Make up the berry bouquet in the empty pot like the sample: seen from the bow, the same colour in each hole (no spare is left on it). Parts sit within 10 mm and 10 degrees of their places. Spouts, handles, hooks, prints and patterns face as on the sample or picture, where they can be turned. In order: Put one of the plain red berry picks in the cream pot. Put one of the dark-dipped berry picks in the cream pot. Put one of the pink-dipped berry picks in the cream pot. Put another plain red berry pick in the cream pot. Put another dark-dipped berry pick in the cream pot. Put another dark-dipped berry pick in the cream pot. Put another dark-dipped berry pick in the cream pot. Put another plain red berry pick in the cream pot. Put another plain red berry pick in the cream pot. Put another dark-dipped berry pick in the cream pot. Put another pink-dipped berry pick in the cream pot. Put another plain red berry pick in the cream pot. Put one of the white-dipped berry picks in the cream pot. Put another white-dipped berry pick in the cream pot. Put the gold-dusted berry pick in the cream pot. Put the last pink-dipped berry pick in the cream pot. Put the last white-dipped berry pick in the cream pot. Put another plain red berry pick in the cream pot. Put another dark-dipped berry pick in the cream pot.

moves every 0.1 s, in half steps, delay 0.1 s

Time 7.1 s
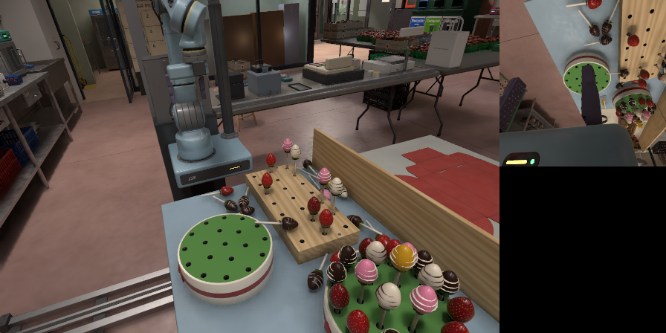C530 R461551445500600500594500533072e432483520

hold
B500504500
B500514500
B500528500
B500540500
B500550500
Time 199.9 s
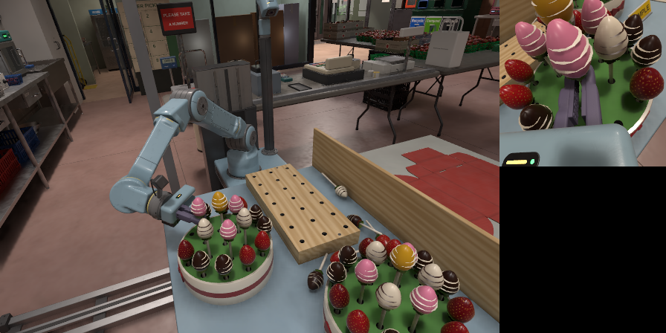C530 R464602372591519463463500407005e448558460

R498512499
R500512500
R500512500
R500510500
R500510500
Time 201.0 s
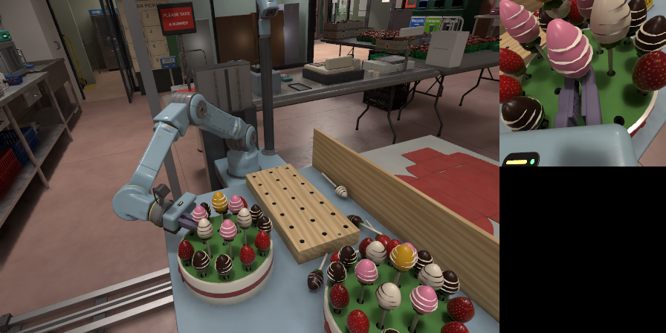C530 R464607372591519463463500407005e447560458

hold
hold
hold
hold
hold
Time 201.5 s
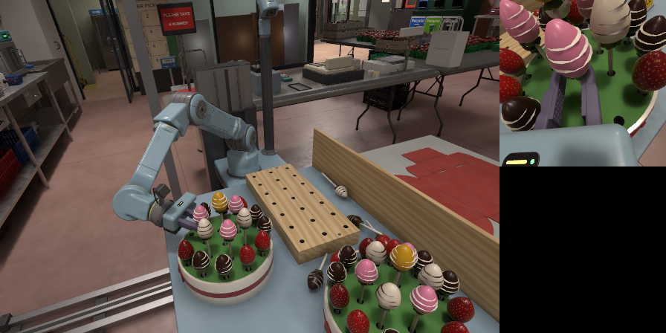C530 R464607372591519463463500407020e447560458

R485496501
R468490501
R461484507
R463478518
R476464531504500500500
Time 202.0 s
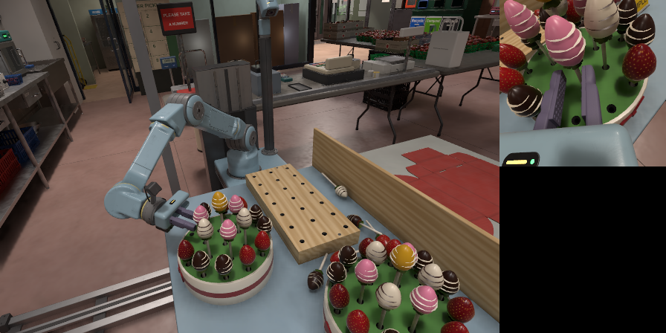C530 R459605373591519463463500407020e444561459

R491454541513498500500
R516454549526496503500
R534466551540496506500
R563476555548498507500
R579484557550500508480
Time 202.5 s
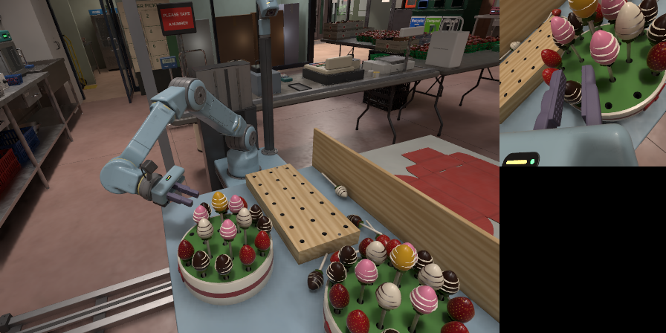C530 R459595384591527469464517408020e448550467

R591494555546500508500
R599502556541498509500
R604508553537498509500
R603512551534500511500
R603514549531500509500
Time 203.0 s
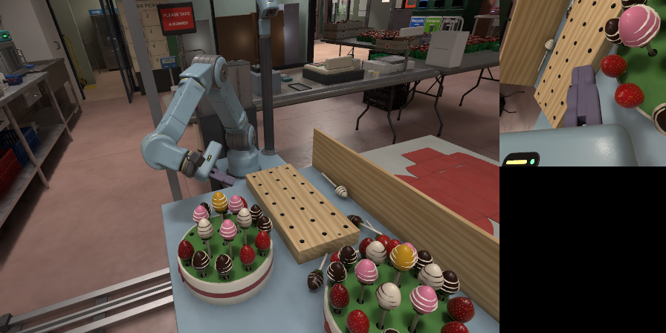C530 R485594399588544485461550423000e467537477

R604516547529500509500
R604520547529500509500
R605522545526500510500
R605524545524500511500
R605526545526500512500
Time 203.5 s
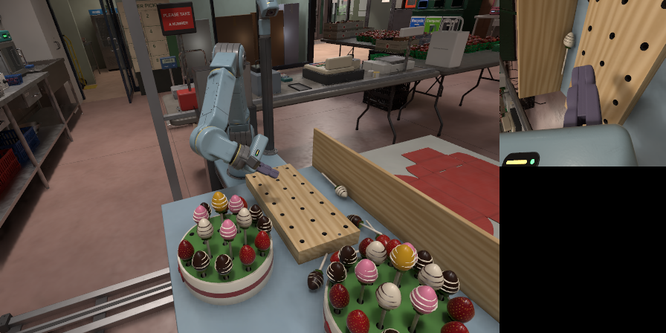C530 R514599412584555498456566439000e482531485

R602530546527502512500
R600532546527502512500
R598538547529502515500
R588544543530502517500
R577546539526504516500
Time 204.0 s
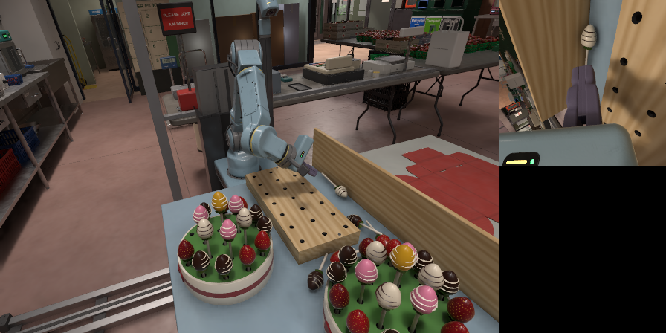C530 R542608425576563513446573458000e495530488

R564548534520504514500
R543540522510502508500
R526530512
R511516506
hold
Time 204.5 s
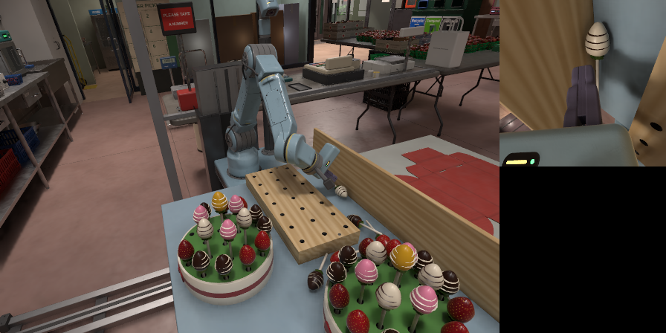C530 R557619433570568521438573471000e505534485

hold
hold
R518510502
R536522507
R538530508
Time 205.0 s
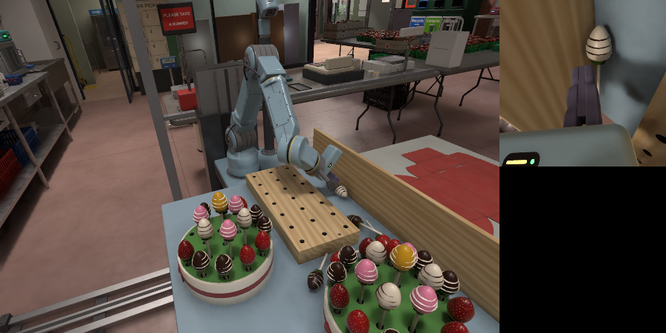C530 R561621433570568521438573470000e506534485

R531530509
R518522504
R506514502
hold
hold
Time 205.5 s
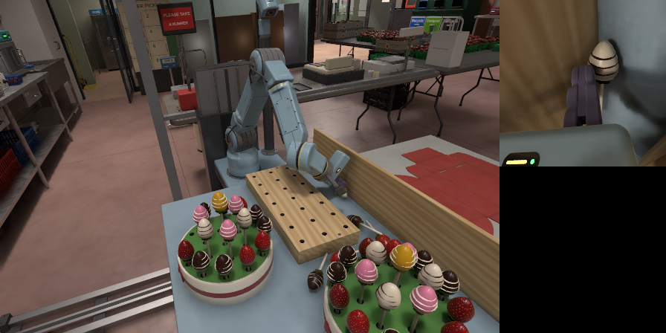C530 R566626435570568521438573471000e511537483

hold
R496504499
R492504497
R489504496
R487504495
R484506496
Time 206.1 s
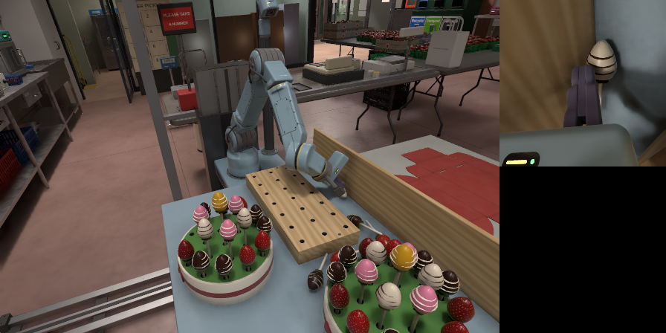C530 R565627434570568521438573470000e510537483

R482506496
R483506494
R485504494
R485502494
R486504497
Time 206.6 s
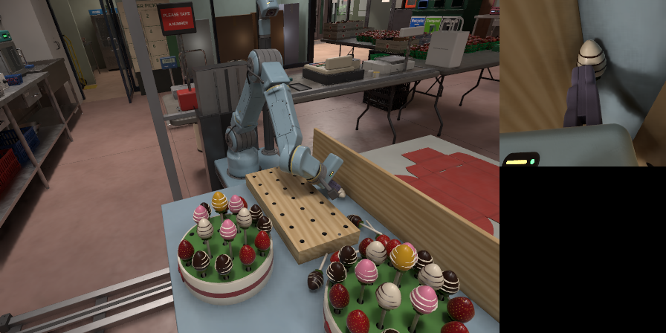C530 R560628433570568521438573470000e508537481

R491504497
R496502499
hold
hold
R494488498
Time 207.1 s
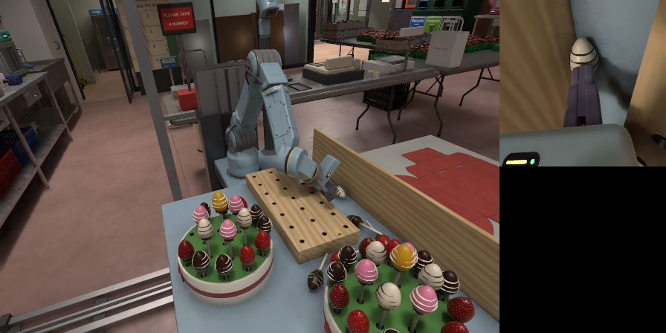C530 R558628432570568521438573470000e508537481

R488476498
R484476498500502504500
R481484499500504511500
R478498507502506518500
R473510516502508522500
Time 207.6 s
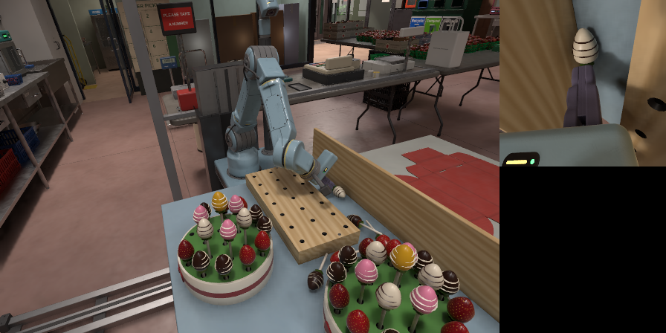C530 R554624432567572519434569472000e506535484

R481518516501506520500
R493516514501504513500
R497512508
hold
hold
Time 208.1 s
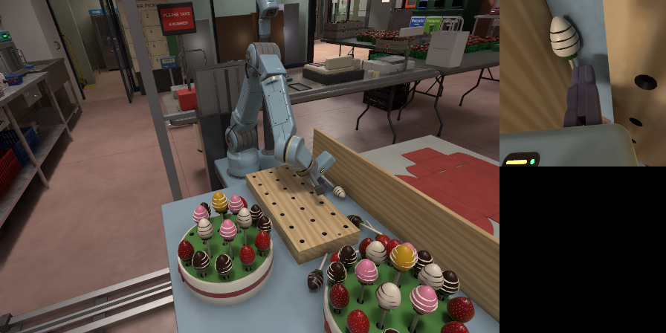C530 R551627436558579518424561476000e508533488

hold
R502500501500500500514
hold
hold
hold
R501500503
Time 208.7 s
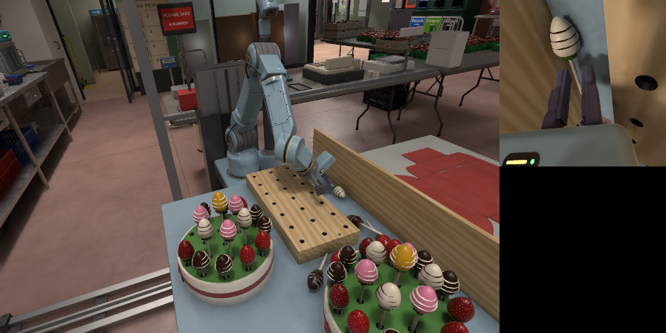C530 R551627436558579518424561476014e508533488

R508504512500502500500
R517510523500504500500
R524518528500506500500
R528522523500506500500
R526524516
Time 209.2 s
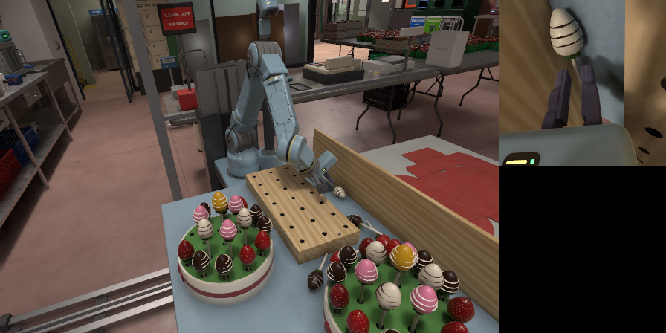C530 R554629440559579516424561478014e509533490

R520522510
R514512503
R510504502
hold
hold
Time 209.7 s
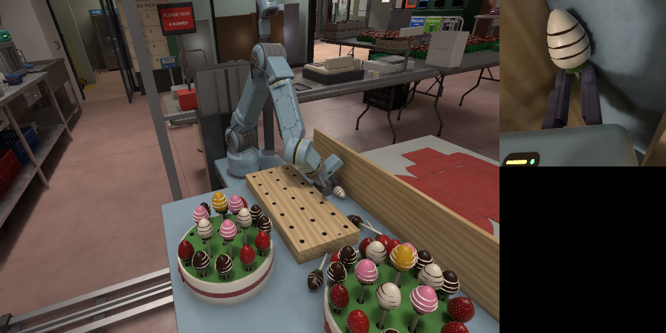C530 R560634442559579516423561479014e512534489

hold
R500498500500502500493
hold
hold
hold
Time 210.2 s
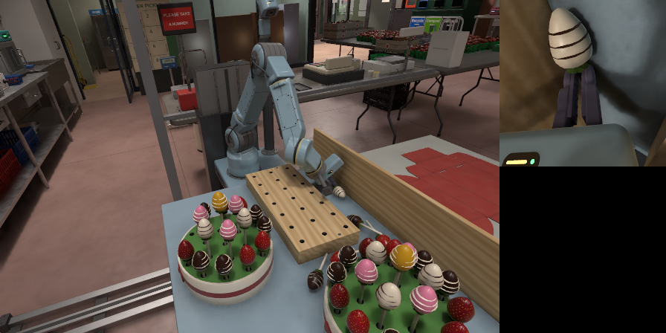C530 R560634442559579515423561480005e512534490

hold
hold
R500488500
R496472500499498502500
R484464498495490507500
R465462496491484514500
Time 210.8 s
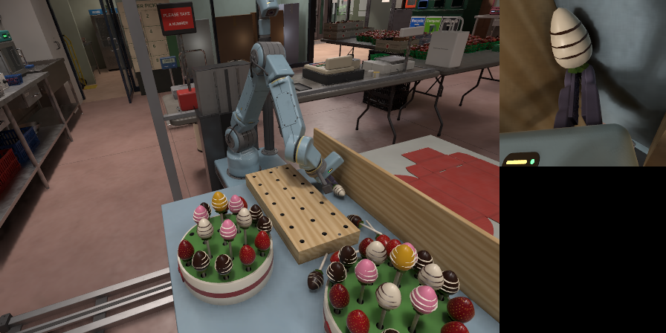C530 R559631442558580515423560479005e511533491

R447460493487478523500
R431456491483472530500
R423456489481470535500
R423462489480468537500
R425472485479464535500
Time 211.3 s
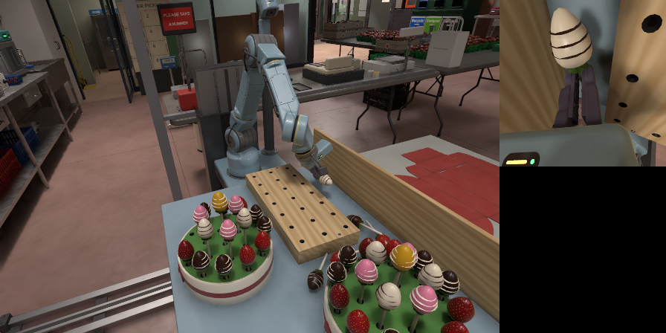C530 R544619440535592514419538455005e506527500

R430482483480462531500
R445498482481464527500
R461512485485470524500
R474522490489480517500
R487524495492490510500
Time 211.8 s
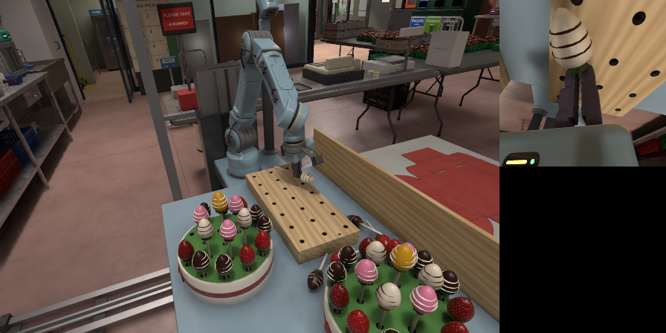C530 R528616436506600503433506426005e504525504

R494522498495496507500
R498518499
R500514500
R500508500
R500504500
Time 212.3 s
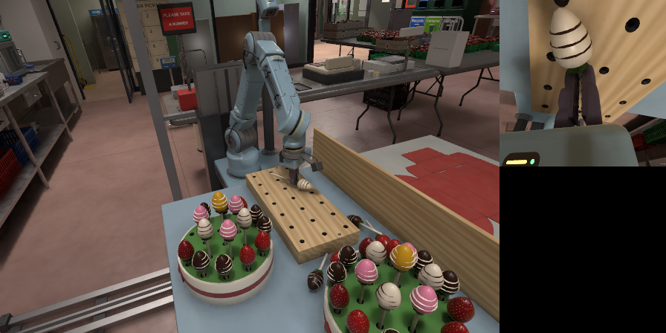C530 R526621435500600500436500423005e506526503

hold
hold
R500502500500500500514
hold
hold
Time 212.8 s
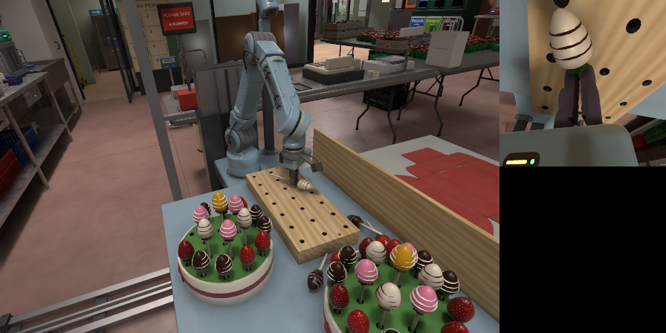C530 R526622435500600499436500423006e506526503

hold
hold
hold
R496484494
R493470489
R495462485503498503500
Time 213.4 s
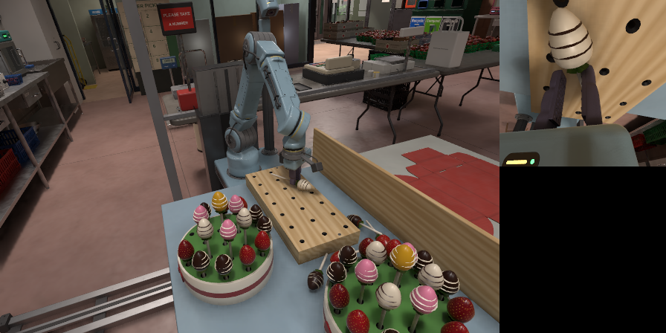C530 R525621435500600500436500423020e505526503

R501462481508498507530
R507468464512498513500
R512474451515500518500
R514490456512502515500
R509500471507502511500
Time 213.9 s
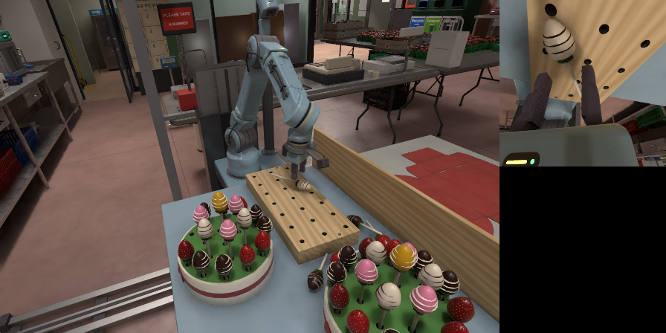C530 R526611427491599508437500422044e510530497

R503504486502502505500
hold
R500500500
hold
R501502503
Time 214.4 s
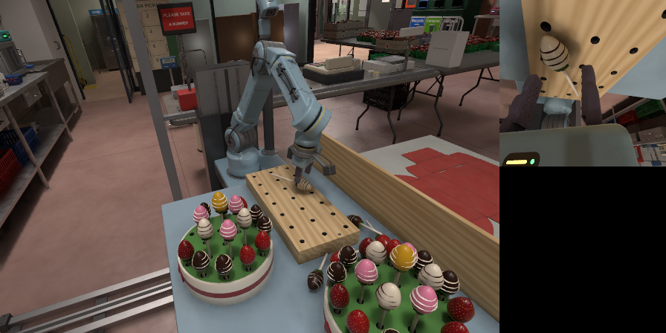C530 R527611423487599511436500423050e513533492

R504510508
R506522513
R506534513
R504540512
R503534510
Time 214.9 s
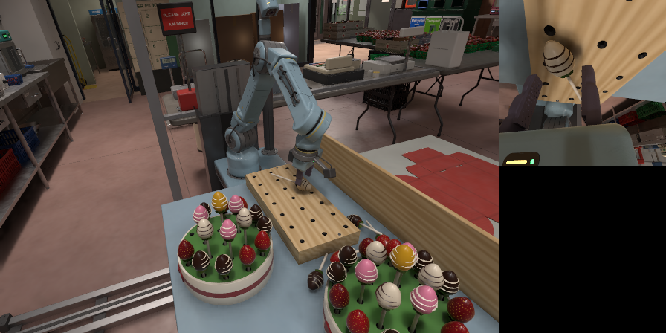C530 R528616425487599511436500423050e514533492

R502524507
R504514508
R505508508
R504504506
hold
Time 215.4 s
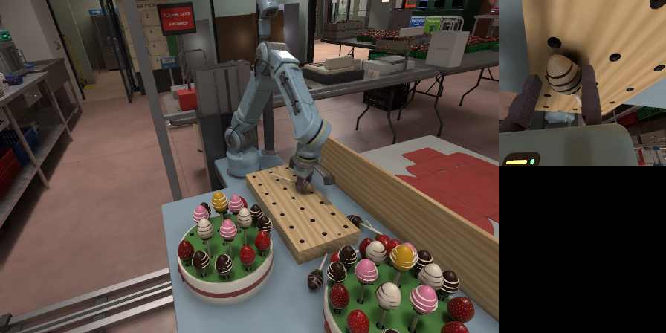C530 R529622427487599511436500423050e515534492

hold
R500500500500500500482
hold
hold
hold
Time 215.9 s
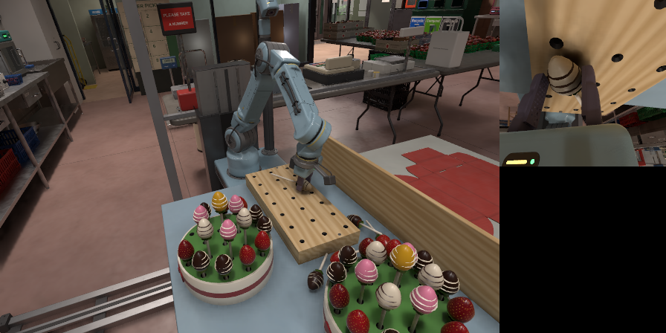C530 R529622428487599511436500423035e516534492

hold
hold
R498482499
R497464497501502498500
R492446488502502490500
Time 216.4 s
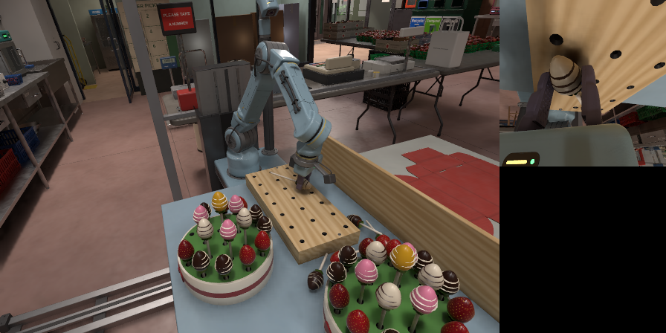C530 R529620428487599511436500423033e515533493

R485436477502502477500
R479428471499504463500
R476428468495506456500
R471430464489510453500
R469430463481512453500
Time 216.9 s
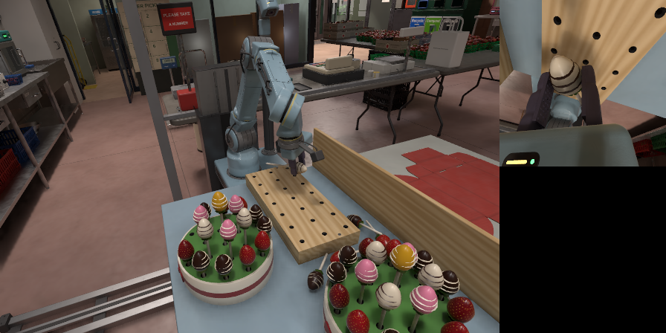C530 R524602420517598509435518426033e504529494

R465432462477514453500
R461434462474516456500
R458438459471516457500
R453438459468516458500
R446440455465518462500
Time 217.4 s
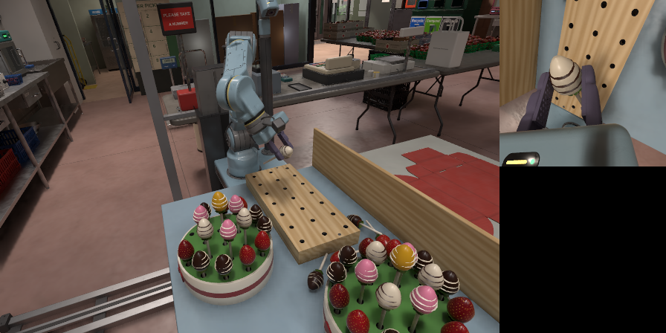C530 R513583409555581481435528429033e490525499

R445442454464520465500
R438444449461522466500
R430450448460522470500
R420458445459524478500
R415470443461526485500
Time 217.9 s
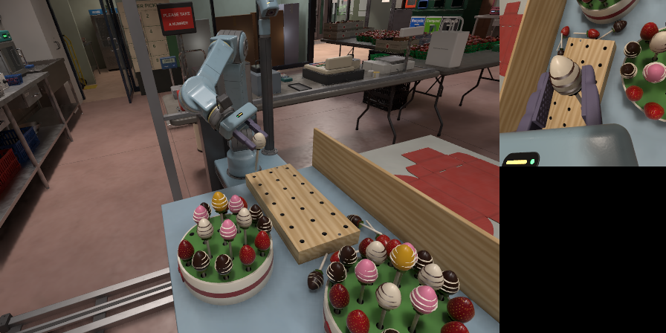C530 R495568396568548445429523433033e482523502

R412490444462530492500
R416510450464534499500
R433528462468538505500
R448542472472538507500
R460558481481532506500
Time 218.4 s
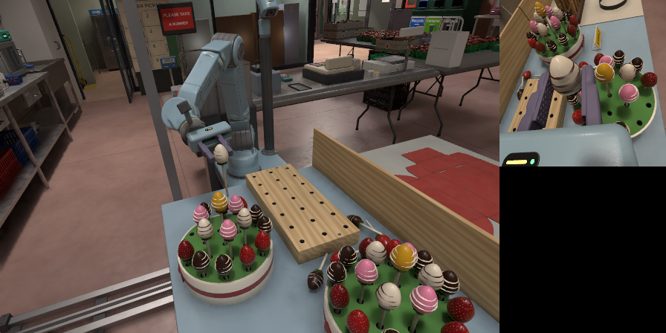C530 R473570383547523415412505453033e479525497

R472570483489522502500
R483562489493512502500
R492548493
R497526497
hold
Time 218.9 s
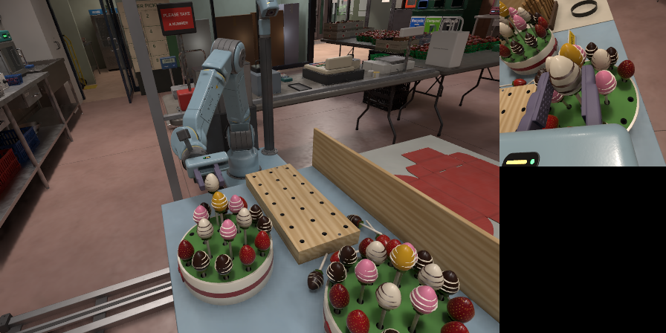C530 R468585380533517407406499466033e480529489

hold
R502500501
hold
R499504502501500498500
R499508502501500496500
R502514501
R502520501
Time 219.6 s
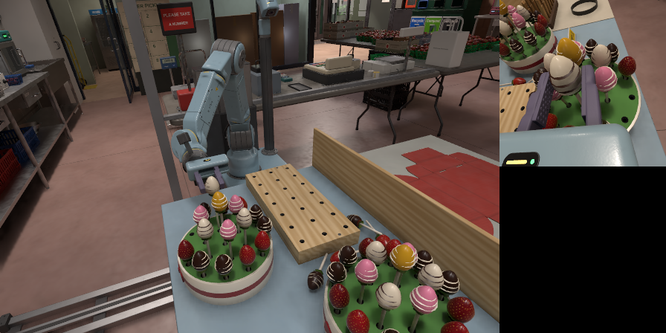C530 R468587380534517407406501466033e480529487

R500526500
R498528499
R500532500
R500538500
R501534498
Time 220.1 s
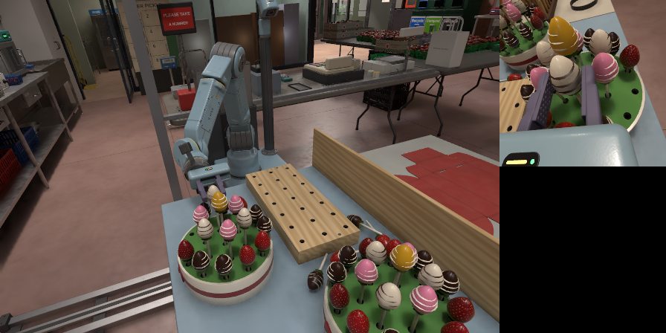C530 R468594380534517408406501466033e479532483

R500526500
R500516500
hold
hold
R500500500500500500507
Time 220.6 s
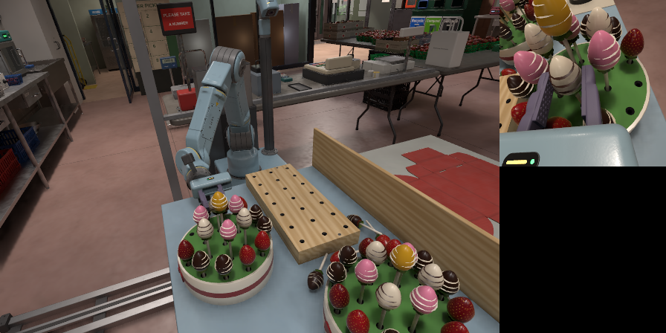C530 R468600380534517407406501466033e479534479

hold
hold
hold
hold
hold
R492486510
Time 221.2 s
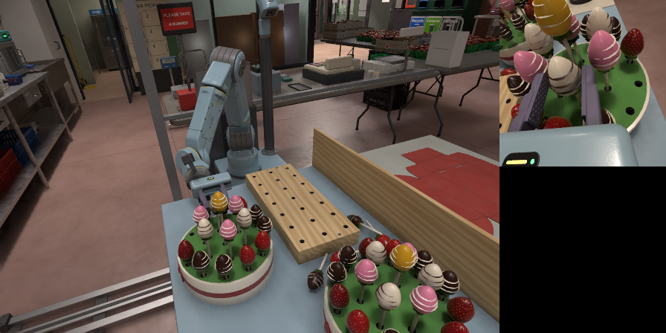C530 R468600380534517407406501466040e479534479

R487474519
R491464524
R504462525
R533450527503498499500
R561446525507492498500
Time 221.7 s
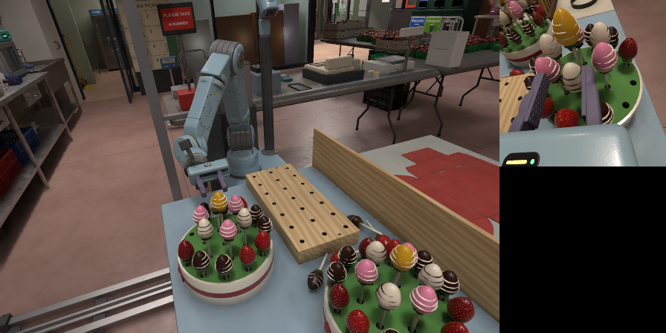C530 R467591386534517408406501466040e479530487

R589450520518484498500
R601462514527476495512
R612480507533476493500
R614494502533480493500
R620506498534482495500
